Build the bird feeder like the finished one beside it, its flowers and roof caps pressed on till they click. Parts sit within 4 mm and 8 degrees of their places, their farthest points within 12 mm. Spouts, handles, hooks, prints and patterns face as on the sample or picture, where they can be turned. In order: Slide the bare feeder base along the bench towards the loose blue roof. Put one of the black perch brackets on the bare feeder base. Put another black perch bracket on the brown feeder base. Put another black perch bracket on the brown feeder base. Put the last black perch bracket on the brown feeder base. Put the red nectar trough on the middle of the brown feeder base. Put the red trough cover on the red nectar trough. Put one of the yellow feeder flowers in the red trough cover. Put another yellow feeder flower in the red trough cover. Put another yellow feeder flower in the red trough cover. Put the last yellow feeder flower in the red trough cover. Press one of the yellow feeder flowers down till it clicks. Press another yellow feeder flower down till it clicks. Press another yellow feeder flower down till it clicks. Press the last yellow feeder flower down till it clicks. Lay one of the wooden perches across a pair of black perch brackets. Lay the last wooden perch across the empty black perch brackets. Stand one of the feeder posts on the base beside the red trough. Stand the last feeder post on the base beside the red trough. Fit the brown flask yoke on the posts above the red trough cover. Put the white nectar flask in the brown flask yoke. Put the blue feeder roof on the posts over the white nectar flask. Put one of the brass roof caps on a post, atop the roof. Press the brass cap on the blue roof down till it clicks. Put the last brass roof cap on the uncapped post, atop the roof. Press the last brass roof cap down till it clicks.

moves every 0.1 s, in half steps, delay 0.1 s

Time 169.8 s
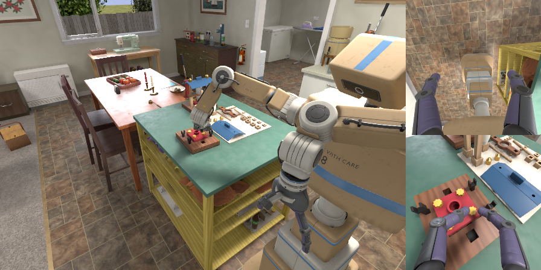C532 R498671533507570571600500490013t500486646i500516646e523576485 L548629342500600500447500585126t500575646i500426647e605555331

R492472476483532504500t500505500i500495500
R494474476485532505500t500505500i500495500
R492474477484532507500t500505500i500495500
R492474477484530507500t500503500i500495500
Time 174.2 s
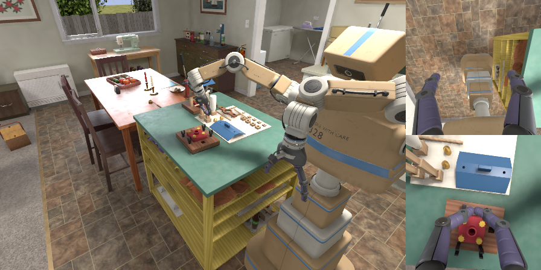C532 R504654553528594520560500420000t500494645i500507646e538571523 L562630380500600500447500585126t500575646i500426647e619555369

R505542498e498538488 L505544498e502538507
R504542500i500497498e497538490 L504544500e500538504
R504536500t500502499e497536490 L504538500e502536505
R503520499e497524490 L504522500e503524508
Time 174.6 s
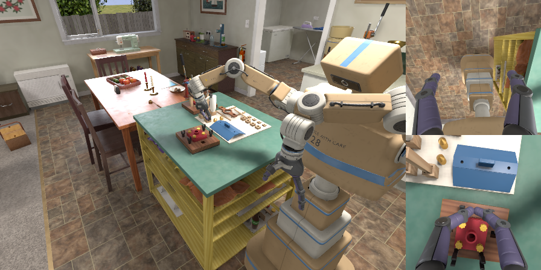C532 R504664552528594521560500420000t500494645i500507646e539577521 L562640380500600500447500585126t500575646i500426647e620562369

Ri500497499 Le502508507
R504496500
hold
L504498500
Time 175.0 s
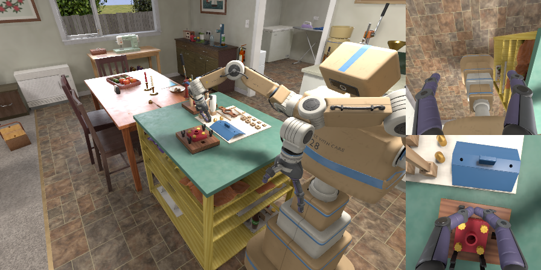C532 R504665552528594520560500420000t500494645i500508646e539579520 L562641380500600500447500585126t500575646i500426647e621564370

hold
R503498497499502502500
R501498492499508504500
R500500485495516507500
R495502479493524512500
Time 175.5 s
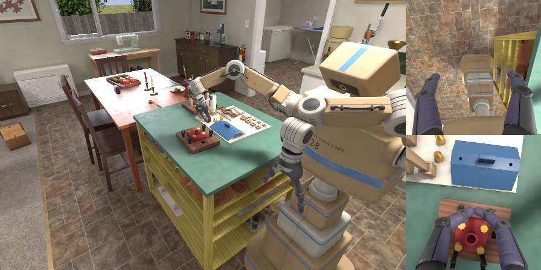C532 R504666552527594519558500419000t500494645i500508646e539579521 L562641380500600500447500585126t500575646i500426647e621564370

R492504476492530516500
R494506472492532516500
R495508470492534516500
R495508470493536517500
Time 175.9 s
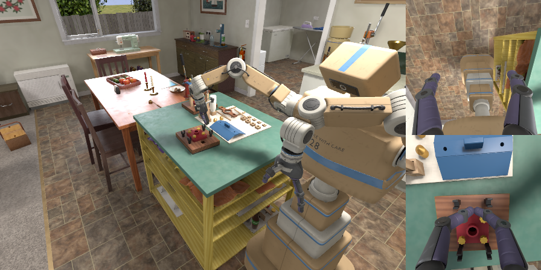C532 R502667546521597509541500409000t500494645i500508646e542579527 L562641380500600500447500585126t500575646i500426647e621564370

R494510472495536519500i500496499
R495512474496534520500
R497512475497530518500
R497512480499526514500t500503499
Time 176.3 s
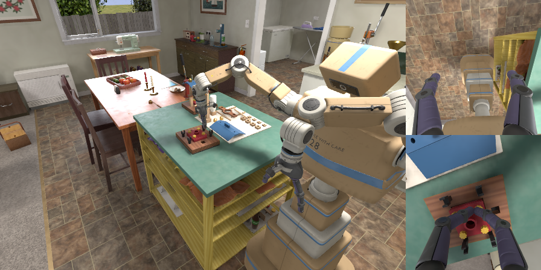C532 R500670540509600502516500401000t500494645i500507646e547580537 L562641380500600500447500585126t500575646i500426647e621564369

R501512487498520510500
R502510494500512506500
R503510499500506504500
R504516500499502502500
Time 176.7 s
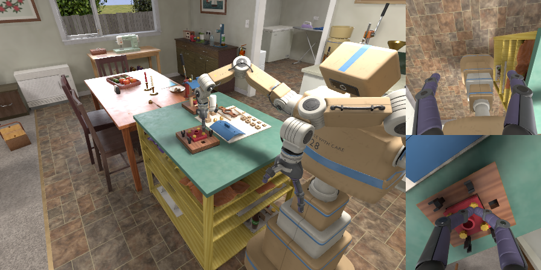C532 R498673538501600500501500400000t500494645i500507646e550583543 L562641380500600500447500585126t500575646i500426647e621564369

R506518500
R504512501t500502499
R504512501t500506498i500492497
Rt500510496i500487494
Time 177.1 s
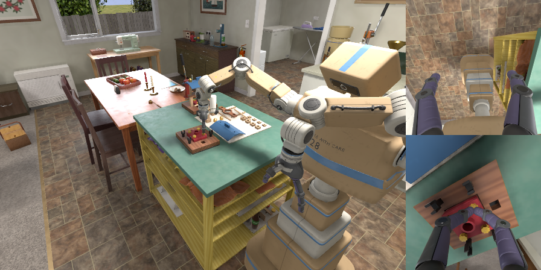C532 R499676537500600500500500400000t500494645i500507646e550585544 L563641380500600500447500585126t500575646i500426647e621564370

Ri500486494
hold
hold
R504494500
R500476504t500510496i500486494
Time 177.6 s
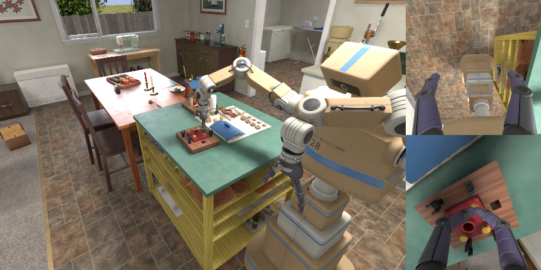C532 R498676538500600500500500400000t500495645i500507645e550585544 L563641380500600500447500585126t500575646i500426647e621564370

R486466529i500485494
R475470552t500510496
R473486558
R474500550i500485493
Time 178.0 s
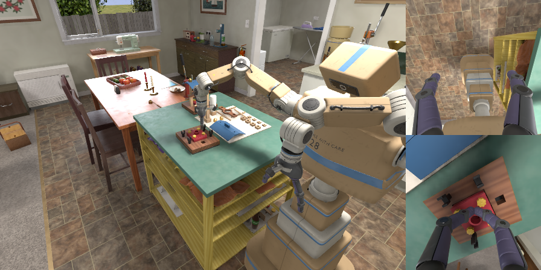C532 R495672543500600500500500400000t500496645i500507646e549583541 L562641380500600500447500585126t500575646i500426647e621564370

R485510533
R494514515
R502518505t500507497i500489495
R506520502t500502499i500496498
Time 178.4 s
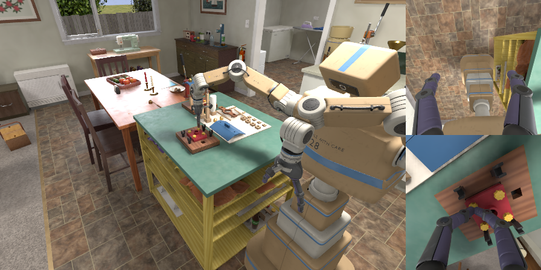C532 R491674551501600500500500400000t500496646i500507647e545586538 L562641380500600500447500585126t500575646i500426647e621564369

R506516500
R504514500501500498500t500504498i500494497
Rt500507497i500488495
Rt500509496i500485494
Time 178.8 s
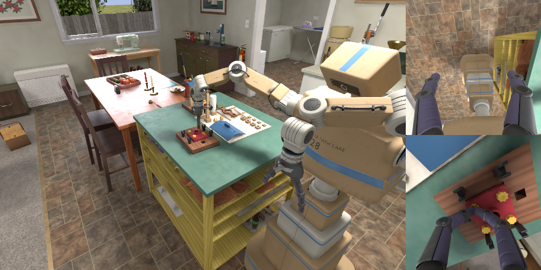C532 R491676551500600500500500400000t500496645i500508646e544588538 L563641380500600500447500585126t500575646i500426647e621564370

hold
Rt500510496
R504510500
R504494500
R499478497
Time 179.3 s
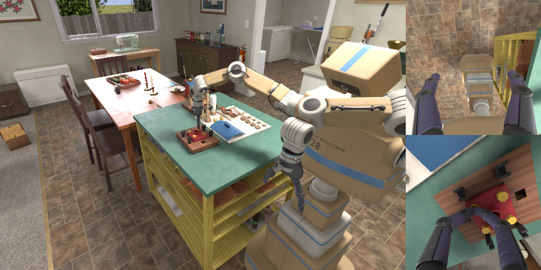C532 R491676551501600500500500400000t500496645i500507646e544588538 L563641380500600500447500585126t500575646i500426647e621564370

R475468482
R451466466
R445484461499500502500
R453502466
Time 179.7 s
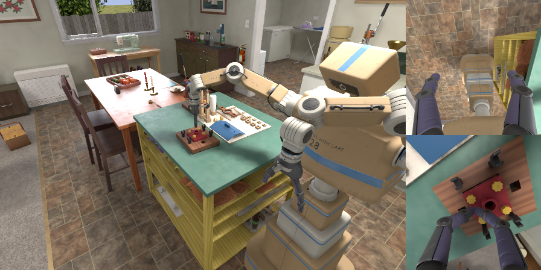C532 R485671548501600500500500400000t500496646i500507646e540588531 L562641380500600500447500585126t500575646i500426647e621564369

R471512480
R490514492
R501518496t500507497i500488495
R504520500t500502499i500495498
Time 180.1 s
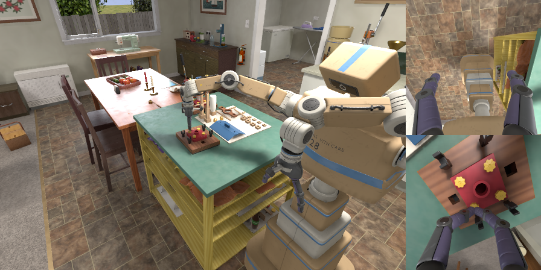C532 R477674544501600500500500400000t500496646i500507646e534593524 L562641380500600500447500585126t500575646i500426647e621564370

R506516500i500496498
R506514502t500504498i500493497 L503500499
R506514502501500498500t500507497i500488495
Rt500509496i500485494
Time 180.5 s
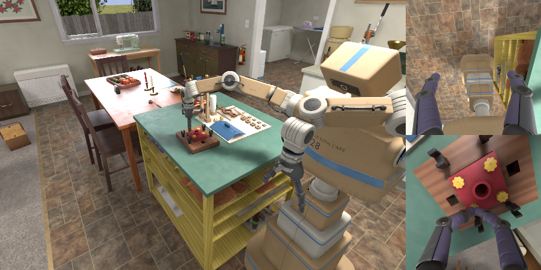C532 R477676543500600500500500400000t500496645i500508646e534595524 L563641380500600500447500585126t500575646i500426647e621564370

hold
Ri500484494
R506510502
R506494500
R509478495
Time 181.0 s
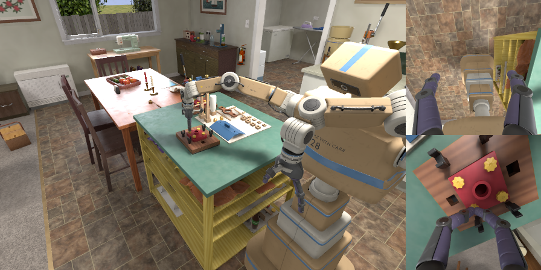C532 R477676543501600500500500400000t500496645i500507646e534595524 L563642380500600500447500585126t500575646i500426647e621564370

R520468471t500510496
R537468444
R541482434
R535498445
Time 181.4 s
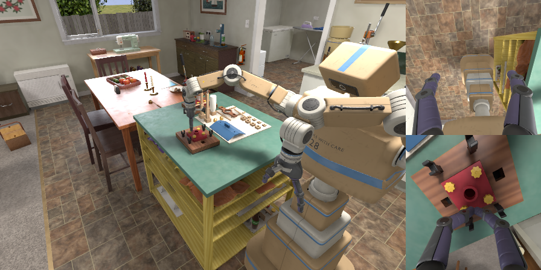C532 R481671536500600500500500400000t500496646i500507647e537588526 L562641380500600500447500585126t500575646i500426647e621564369

R522510466500500500500
R512516485
R508520497t500507497i500489495
R506520500t500502499i500496498
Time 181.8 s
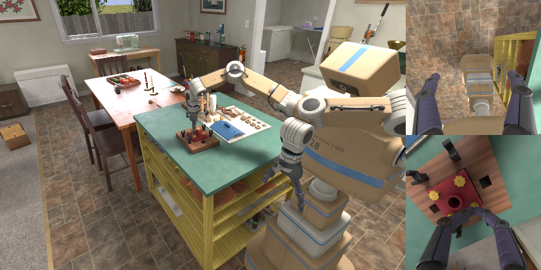C532 R485674530500600500500500400000t500496646i500507647e540585529 L562641380500600500447500585126t500575646i500426647e621564370

R504516500
R504514501t500506497i500491496
R504514501499500497500t500509495i500486493
hold
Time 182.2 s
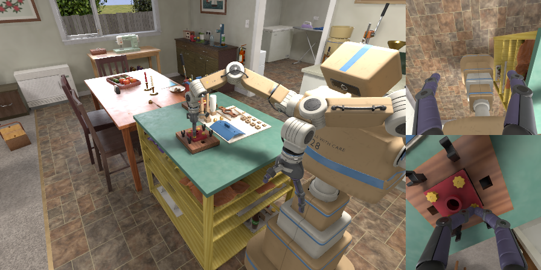C532 R485676530500600500500500400000t500495645i500507646e539586529 L563641380500600500447500585126t500575646i500426647e621564370

hold
Rt500510496i500485494
R506510500
R506492500t500503499i500493497
R509474506500502500500t500491501i500506500
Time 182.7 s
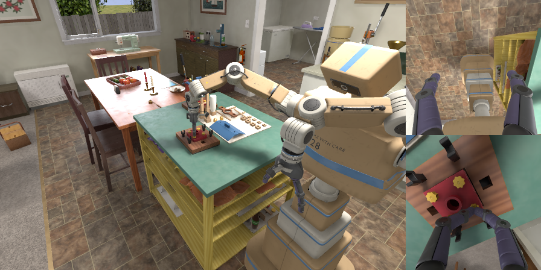C532 R485676530501600500500500400000t500495645i500507646e539587529 L563642380500600500447500585126t500575646i500426647e621564370

R527460524500508500500t500483501i500515501
R551460546500516500500t500484501i500515501
R569474566500522500500
R575488577500524500500t500496500
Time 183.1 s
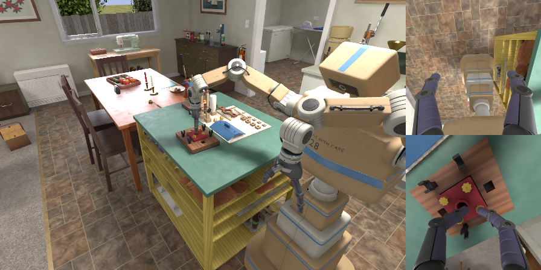C532 R490670535501600500494500400021t500481646i500518646e544583535 L562641380500600500447500585126t500575646i500426647e621564369

R579496578501526498500e563506570
R582498580503526499500e563496557
R582496580503526499500e564488545
R582496580503528499500e566492541
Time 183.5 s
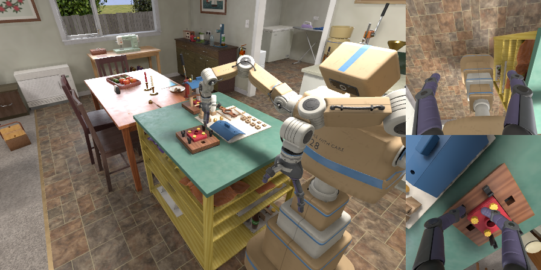C532 R505669551500600499477499403029t500477646i500522647e558583550 L562641380500600500447500585126t500575646i500426647e621564369

R582500580501528498500e561496535
R580502581501526498500
R582502582501526498500
R582502580502526501500
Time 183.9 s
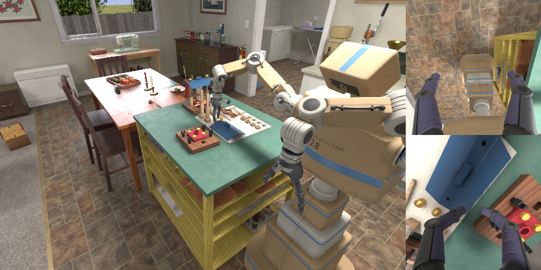C532 R522670568500600499458500409029t500477646i500522647e573581559 L562641380500600500447500585126t500575646i500426647e621564369

R582504580502526501500
R579504578501526498500
R580506581501526498500
R580508581503526499500
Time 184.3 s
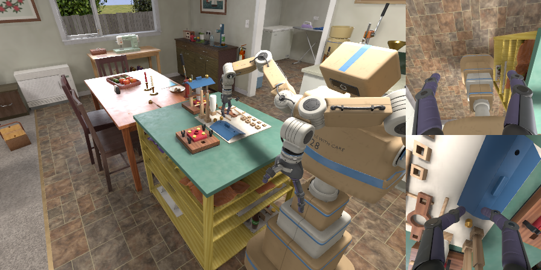C532 R538671585500600499442499419029t500477646i500522647e585581562 L563641380500600500447500585126t500575646i500426647e621564369

R579510578502526501500
R579510578502526501500
R581514579502526501500
R577516578501526498500
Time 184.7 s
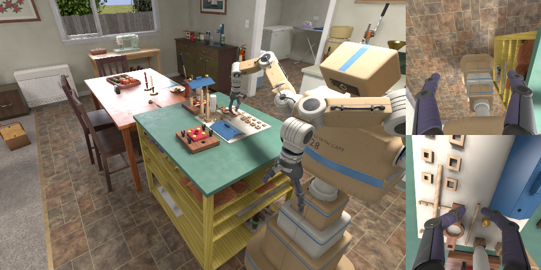C532 R554674602500600499427499431029t500477646i500522647e592583565 L562641380500600500447500585126t500575646i500426647e621564369

R563520564501522498500
R551522550503518499500
R531522530503512499500
R518520516502508501500
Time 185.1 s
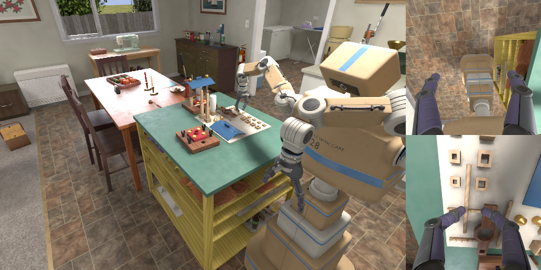C532 R567679616500600499417500444030t500477646i500523647e592590567 L562641380500600500447500585126t500575646i500426647e621564369

R507514505
R504506500
hold
hold
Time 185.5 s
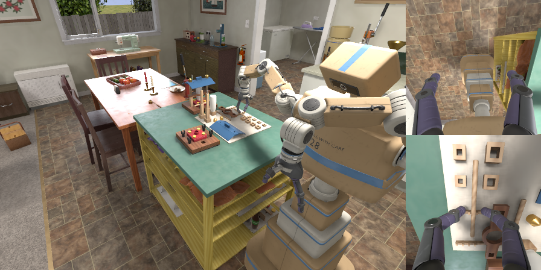C532 R570682619500600500415500447030t500477646i500523647e592593568 L562641380500600500447500585126t500575646i500426647e621564369

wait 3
R500498500
hold
hold
R503496497
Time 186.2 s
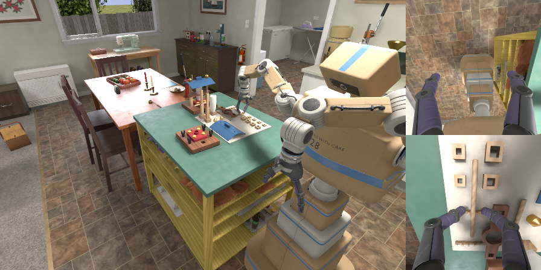C532 R569683619500600500415500447030t500477646i500523647e592593568 L562642380500600500447500585126t500575646i500426647e621564369

hold
R503498499t500505500i500495500
R503510497
R503522497t500505500i500495500
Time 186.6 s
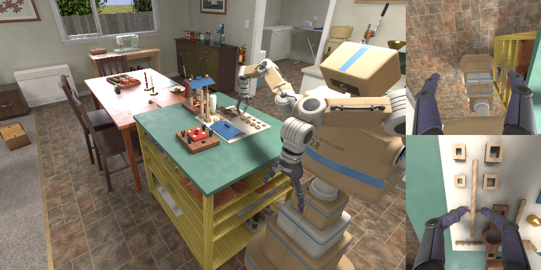C532 R569683619500600500415500447025t500479646i500520647e592593568 L562641380500600500447500585126t500575646i500426647e621564369

R503524497t500505500i500495500
R503518497t500505500i500495500
R503510497t500505500i500495500
R503504499t500505500i500495500
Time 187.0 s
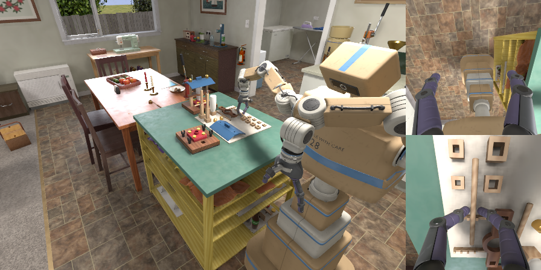C532 R569688618500600500415500447013t500486646i500515647e592596569 L562641380500600500447500585126t500575646i500426647e621564369

R503500499t500505500i500495500
Rt500503499i500496499
Rt500507496i500489495
Rt500511494i500482491
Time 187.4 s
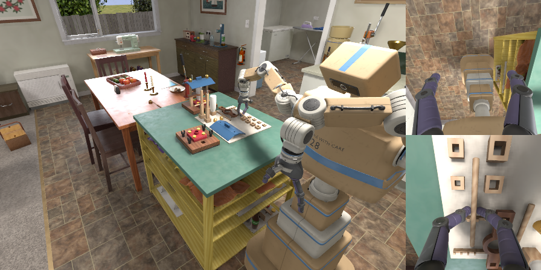C532 R570688618500600500415500447008t500488647i500513647e592596569 L562642380500600500447500585126t500575646i500426647e621564369

Rt500513494i500481490
Ri500481491
R503494499
R503482499
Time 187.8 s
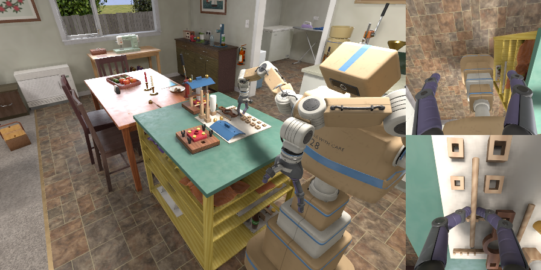C532 R569689618500600500415500447006t500489646i500511646e592596569 L562642380500600500447500585126t500575646i500426647e621564369

R500468496
R489444485497500501500
R474428473497500503500
R454428454494500504500
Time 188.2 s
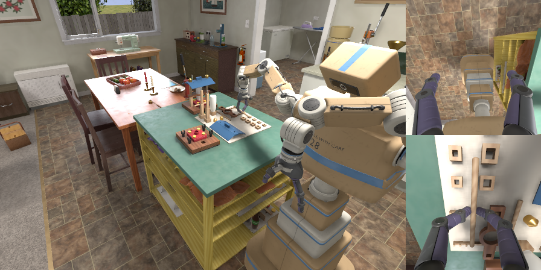C532 R567680617499600499415499447006t500489646i500511646e592592568 L562641380500600500447500585126t500575646i500426647e621564369

R438440439493500506500
R428454431493500506500
R424460427493500506500
R420470425491502505500
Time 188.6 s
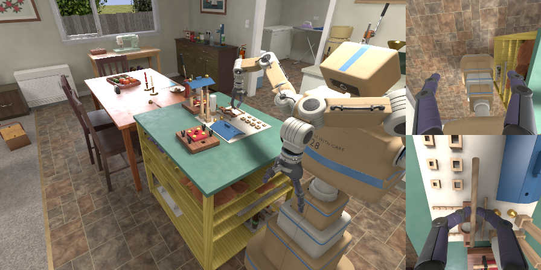C532 R553669604496600496415494447006t500489646i500511646e592583565 L562642380500600500447500585126t500575646i500426647e621564370

R422476426491502505500
R422480426493500506500
R422482424493500508500
R421486423493500508500
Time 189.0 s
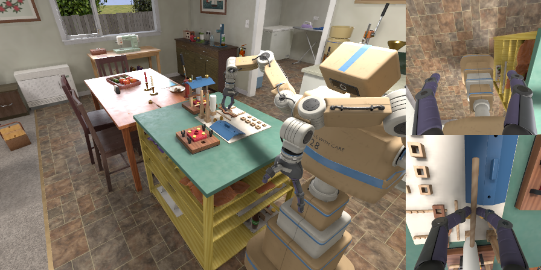C532 R536664588493599492415489448006t500489646i500511646e587581563 L562642380500600500447500585126t500575646i500426647e621564370

R422490424493500506500
R419492423493500506500
R419492423493502506500
R420494425493502506500
